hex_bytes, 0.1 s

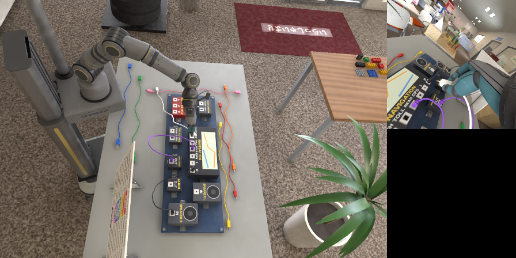R 96 961 566, 9 97 -24, -7 -24 -97, 2, tips 15 29 104, 13 49 105, 5 38 52. Base. Camera 1184, 9 85 52, 99 -11 0

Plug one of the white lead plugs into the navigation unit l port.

8218368667FF7436FBFFF7FD7E680D7F380E80D800800800800800800
